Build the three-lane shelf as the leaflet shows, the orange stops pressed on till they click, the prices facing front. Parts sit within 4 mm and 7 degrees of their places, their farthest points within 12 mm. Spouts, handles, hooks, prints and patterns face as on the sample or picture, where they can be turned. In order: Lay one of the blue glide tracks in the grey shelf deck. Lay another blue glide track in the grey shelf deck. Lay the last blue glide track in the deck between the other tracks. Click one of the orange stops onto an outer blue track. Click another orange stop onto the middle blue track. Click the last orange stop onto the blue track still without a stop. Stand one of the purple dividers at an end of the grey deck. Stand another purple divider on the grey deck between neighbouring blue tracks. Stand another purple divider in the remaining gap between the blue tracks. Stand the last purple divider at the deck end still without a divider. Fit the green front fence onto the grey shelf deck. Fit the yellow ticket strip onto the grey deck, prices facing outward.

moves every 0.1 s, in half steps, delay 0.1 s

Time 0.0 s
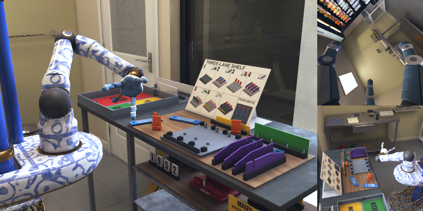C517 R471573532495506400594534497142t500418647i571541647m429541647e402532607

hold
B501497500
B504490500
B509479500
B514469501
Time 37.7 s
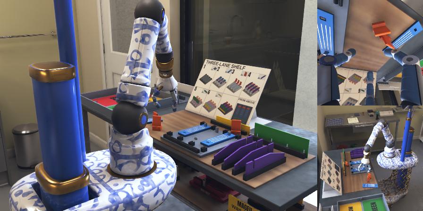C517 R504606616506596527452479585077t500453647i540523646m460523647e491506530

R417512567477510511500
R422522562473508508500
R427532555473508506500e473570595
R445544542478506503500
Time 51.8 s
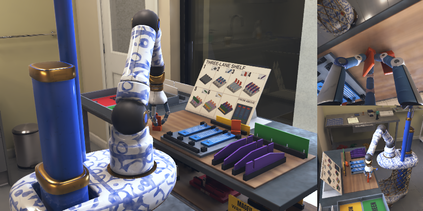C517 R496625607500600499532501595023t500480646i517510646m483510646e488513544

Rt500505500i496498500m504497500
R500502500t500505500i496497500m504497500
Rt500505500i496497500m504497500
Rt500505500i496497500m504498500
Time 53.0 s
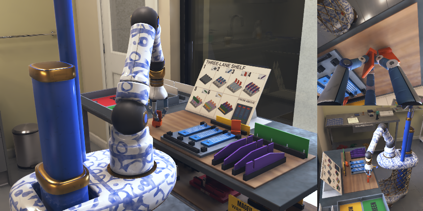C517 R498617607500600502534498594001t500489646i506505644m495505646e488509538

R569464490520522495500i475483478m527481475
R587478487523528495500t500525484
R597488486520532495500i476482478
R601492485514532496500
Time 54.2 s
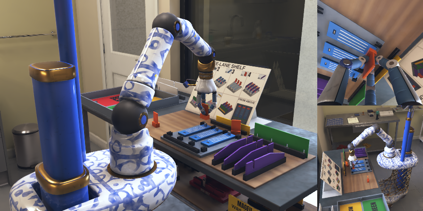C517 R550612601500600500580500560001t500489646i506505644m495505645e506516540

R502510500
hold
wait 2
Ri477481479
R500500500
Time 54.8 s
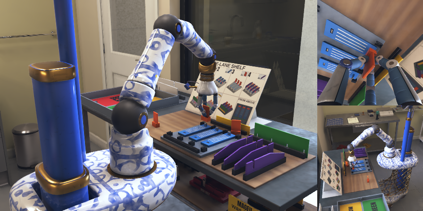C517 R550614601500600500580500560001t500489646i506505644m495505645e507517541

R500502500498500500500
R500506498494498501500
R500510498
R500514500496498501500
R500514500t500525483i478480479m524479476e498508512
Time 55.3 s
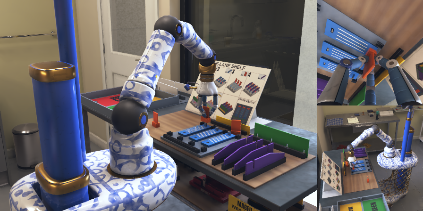C517 R550615601500600497579502561001t500489646i506505644m495505645e507518542

R500516500
R498518500
R500520500
R500520500
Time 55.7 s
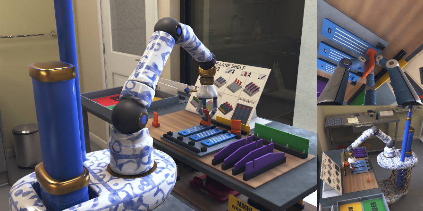C517 R550620601499600496579503561001t500489646i506505644m495504645e507520545

R500518500
R500522500i479480480m523479477
R500526500t500525484i474484477m528483475
hold
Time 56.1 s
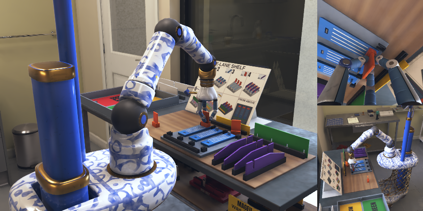C517 R550621601500600496579503561001t500489645i506505644m495504645e508521545

hold
R500518500
R500512500
R500504500
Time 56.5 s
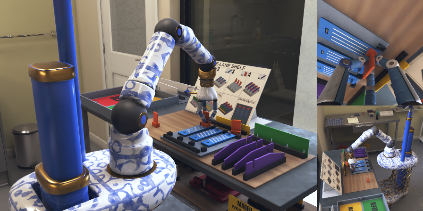C517 R550621600500600496579503561001t500489645i505505644m495505645e508521545

R500496500
hold
R500496500i474483477
hold
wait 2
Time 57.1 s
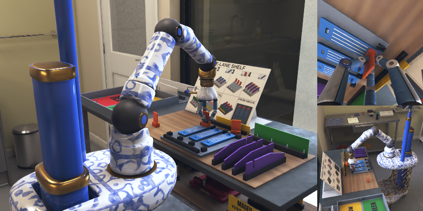C517 R550621601500600496579503561002t500488646i506505645m494505646e508521545

Rt500513493i486491490m515490489
R500500500t500501500i499500500m501500500
Rt500499500i501500500m499500500
R500498500t500499500i501501500m499501500
R500494500t500499499i501500499m499500499
R498482500t500498499i502501499m498501499
R498460500t500493500i507503501m492504500
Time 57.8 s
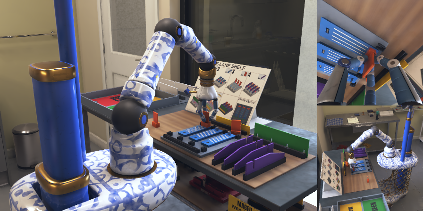C517 R550619601500600496579503561007t500486646i508507645m492507646e507520544

R498442498t500493500i509503501m490504500
R496430499502500500500t500496501i508502502m491503501
R488428502504502497500i504501501m496501501
R469442509509504495500
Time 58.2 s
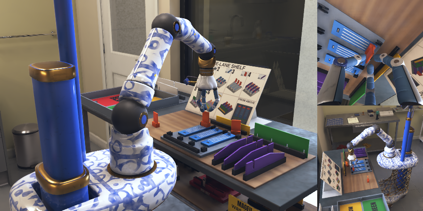C517 R549604601501600497579501561023t500479647i516509646m483510646e504515540

R450464515517504493500
R426486523523506493500
R411502527527510490500
R401510530525510494500
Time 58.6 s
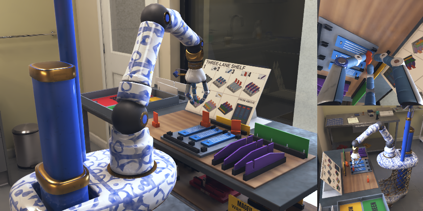C517 R537600605506599511581488557023t500480647i516510646m483510647e497508534

R399514531518508499500
R400516535503510506500
R398518537488510512500
R402522536480508513500
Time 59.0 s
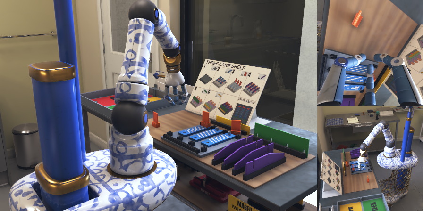C517 R512604614506598516586487549023t500480647i516510646m483510647e486506534

R412526531475508512500
R431530524479506507500
R452532519486504504500
R475526510492502503500
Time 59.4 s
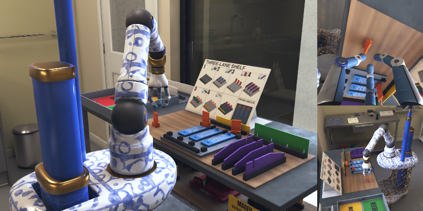C517 R496610619501600501589499546023t500480647i516510646m483510647e483513545

R492518503
R498510500
hold
hold
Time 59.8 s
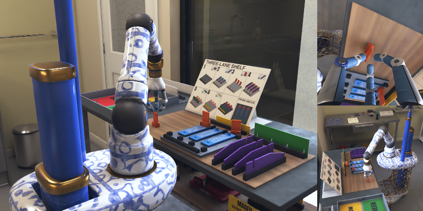C517 R495613620500600500589500546023t500480647i516510646m483510647e483515547

hold
R502506498
R502514498500502500500
R500528498
R500540500
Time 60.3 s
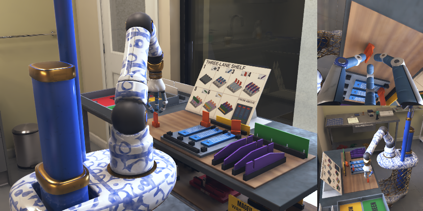C517 R495615619500600500589500545023t500480647i516510646m483510647e483515547

R500542500
R500538500
R500526500
R500516500
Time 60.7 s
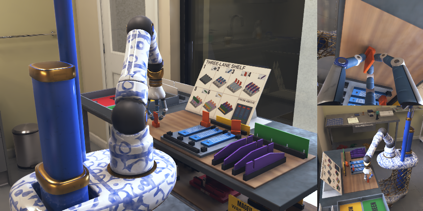C517 R495624619500600500589500545023t500480647i516510646m483510647e483518551

R500508498
hold
hold
hold
R502502500t500503500i498499500m502498500
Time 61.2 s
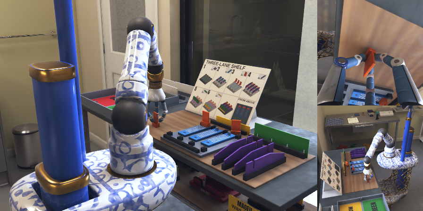C517 R495625619500600500589500545023t500480647i516510646m483510647e483519551

Rt500505500i497498500m504497500
R500502500t500505500i496498500m504497500
Rt500505500i496498500m505498500
Rt500505500i496498500m505498500
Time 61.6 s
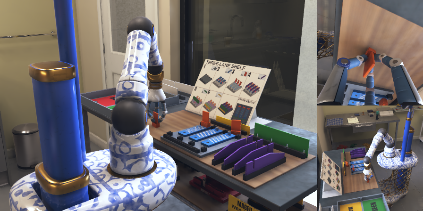C517 R495626619500600500589500545014t500485647i513508646m487507647e483519552

Rt500505500i496498500m505497500
Rt500501500i496497500m505497500
Ri496497500m500499499
R500494500i495496500
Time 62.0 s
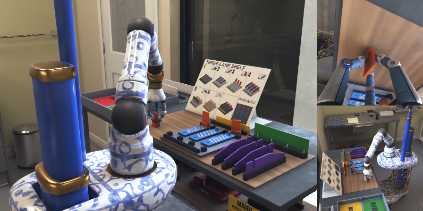C517 R495626619500600500589500545009t500487648i511507647m490506648e483519552

R502486500i494496499
R511470494504498499500t500503498i498498498m502499499
R524456486508498499500t500513494i487492491m514492493
R545444475514498496500t500522488i476486481m525486483
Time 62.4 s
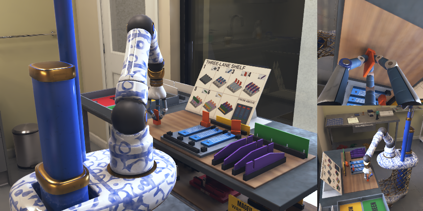C517 R497620618501600503589498546005t500487647i507505647m492506646e484515547

R564440467521496493500t500527483i470481473m529482475
R577442459525494490500t500526483m526482477
R584446454525494488500
R586452453520494485500
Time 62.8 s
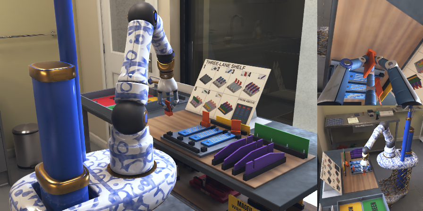C517 R514607610507598521587484547001t500489646i505505646m495505645e487505530

R590458455514494486500
R592466454503494490500
R596472454491494495500
R597480456480494503500i473480474m525482477
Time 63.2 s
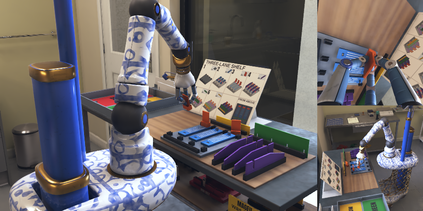C517 R531600601513596526583475550001t500489646i505505646m495505645e489501522

R597490456473494508500
R595502458471494510500
R589512461473494512500
R566530470479496511500
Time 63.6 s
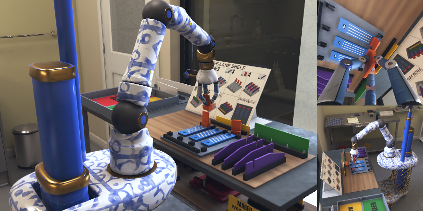C517 R552599591505600508581491557001t500489646i505505646m495505645e499505527

R544546482487496508500m524481477
R521554491494498503500
R508554497498500500500
R500540500i474479474
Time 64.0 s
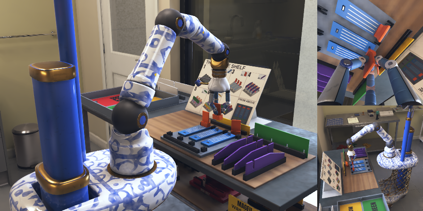C517 R560610587499600499580501560001t500489646i505505646m494505645e509514534

R498524500
R498510500
R500504500
hold
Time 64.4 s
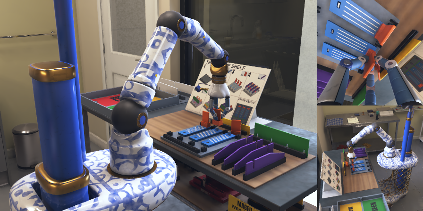C517 R560614587500600499580501560001t500489646i505505646m494505645e510514535

hold
Ri474479475m523480478
hold
hold
R500502498503500506500
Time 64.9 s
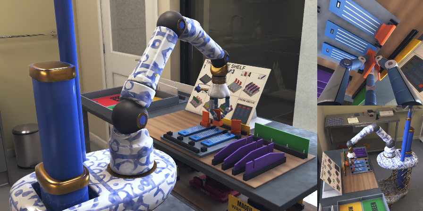C517 R560614587500600499580501560001t500489646i505504646m494505645e510514535

R502504498507502509500
R502508498507502509500
R502512498505502507500
R500514500
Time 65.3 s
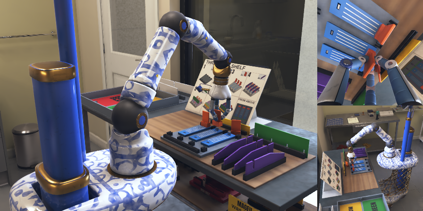C517 R560615587495600503581502559001t500489646i505504646m494505645e512515534

R500516500t501526483i475478475m522480479
R500518500
R500520500
R500520498
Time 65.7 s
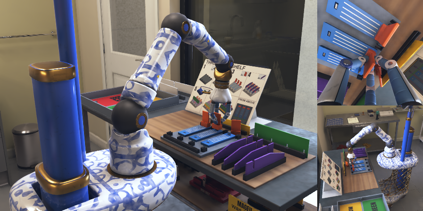C517 R560619587493600504581503558001t500489646i505504646m494505645e514516534

R500518500
R500522500
R500526500i472482474m527483476
hold
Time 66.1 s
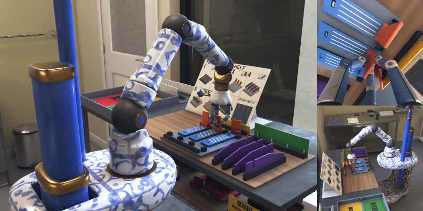C517 R560621587493600505581503558001t500489646i505504646m494505645e514517535

hold
R502518500
R502510500
R500502500
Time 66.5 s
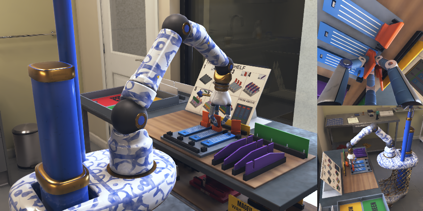C517 R560621587493600504581503558001t500490646i505505646m495505645e514517535

R500496500
R500494500
hold
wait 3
R500498500t500513493i484490489m515490490
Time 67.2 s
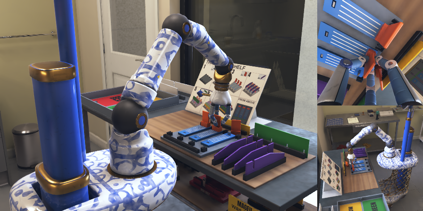C517 R560620587493600504581503558001t500489646i505505646m495505645e514517535

Rt500501500i499500500m501500500
Rt500499500i501500500m499500500
Rt500499499i501500499m499501499
R500494500t500499499i501500499m499500499
R500482500t500498499i502501499m498501499
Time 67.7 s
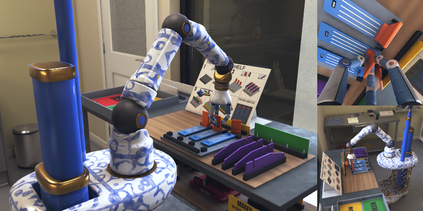C517 R560620587493600504581503558006t500486646i507506646m493507645e514517535

R502460498500498500500t500493500i510504500m493503501
R504444499500494500500t500492500i510504500m492503501
R514432500500484498500t500496501i508503501
R529428502499472496500i503501501m496501501
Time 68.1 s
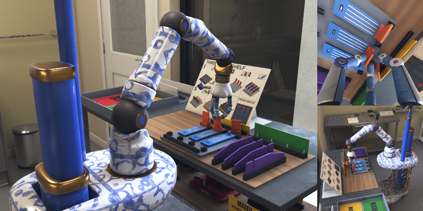C517 R561610587493600504579503561021t500479646i515510646m486509646e512514533

R547442501499456494500
R559468504497442492500t500501500m498500501
R563504503497438492500
R557534504497444494500
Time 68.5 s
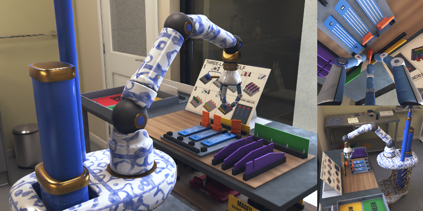C517 R574601587497600501547500588023t500480647i517510647m483510647e518518533

R541548502497460496500
R524550501499476496500
R510538501
R502524500500498498500
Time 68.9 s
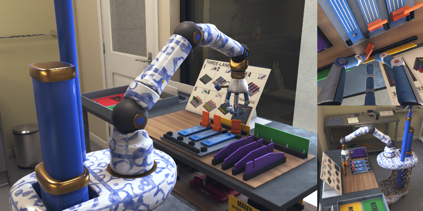C517 R580610588499600499527501596023t500480647i517510647m483510647e523523535

R500512500
R500504500500500500500
hold
hold
R500504500
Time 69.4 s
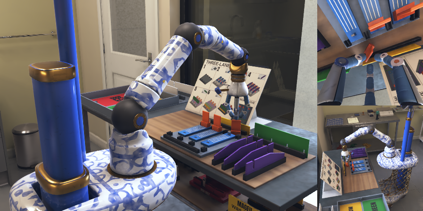C517 R580613588499600499527501596023t500480647i517510647m483510647e524524535

R502512500
R502520500500498500500e499506508
R500524500
R500522500
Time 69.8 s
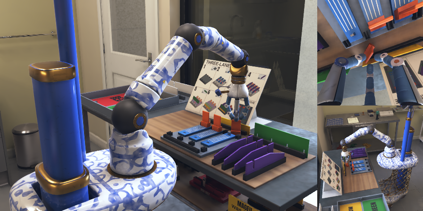C517 R580616588499600499526501597023t500480647i517510647m483509647e524526537

R502514498
R500506498
hold
R500500500
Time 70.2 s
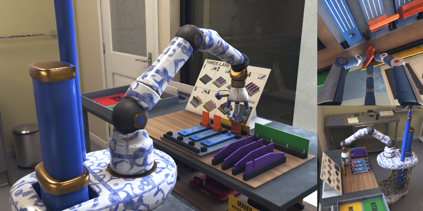C517 R580619588499600499526501597023t500480647i517510647m483509647e525526537

hold
R500500500t500503500i497498500m503498500
R500502500t500506500i495497500m505497500
R500504500m505497500
Rt500506500i495497500m505497500
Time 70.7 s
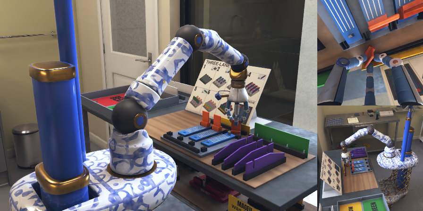C517 R580619588499600499526501597014t500485647i513508647m487507647e525526537

Rt500506500i495497500m505497500
Rt500504500i495497500m506497500
Rt500500499i494496499m501500499
Ri493496499
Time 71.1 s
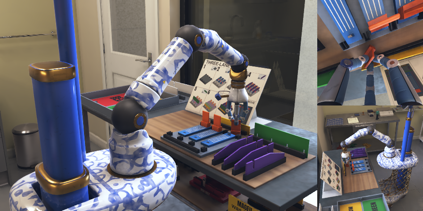C517 R580619588500600499526501597008t500487648i510506648m490506648e525526537

Rt500508497i493495496m508495496
R500494500t500519491i483489487m521488487
R498486498500502500500t500527484i474484477m530482477
R495470493500508500500t500528481i471481473m530481474
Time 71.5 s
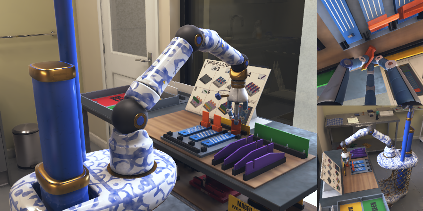C517 R580618588500600499526501597002t500489647i506505647m494506646e525526537

R490454485500518500500i472481474m528480475
R482444474500536500500t500527482
R474444461500552500500t500526483
R469456452500560500500
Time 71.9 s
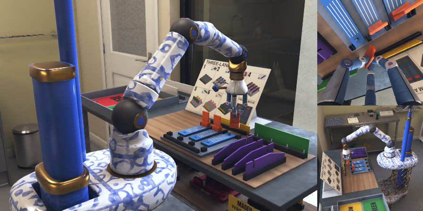C517 R576607582500600500550500586001t500490646i506505646m495505646e518517532

R469472452500560502500i473480475
R475494463500550502500
R484510476498534502500m527479475
R492516487498518500500
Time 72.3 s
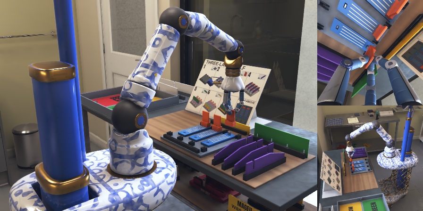C517 R571604574500600500577500564001t500490647i506505646m495505646e512512528

R497516494
R500510498
R500504500500500502500i474479475m526478475
hold
